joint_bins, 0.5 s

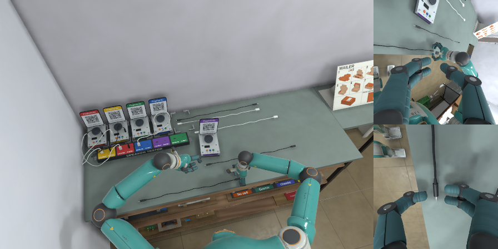R joints 83 64 -71 101 -97 80 -124, 493 -224 12, -1 -1 -100, 100 1 -1, 30, tips 0 -24 130, 12 23 131, -12 23 131. L joints 98 65 -52 110 -75 62 -10, 492 25 296, 19 -67 -72, 13 -71 69, 17, tips 0 17 145, 12 -17 147, -12 -17 147. Torso joints 437. Base. Camera -66 187 1388, 58 -12 -80, -22 -98 -1

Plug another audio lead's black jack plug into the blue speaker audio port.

124 125 126 124 123 123 128 51 128 129 127 128 125 127 128 125 127 128 128 128 128 128 128 128 35 128 128 128 128 128 128 128 128 128 128 128 128 128
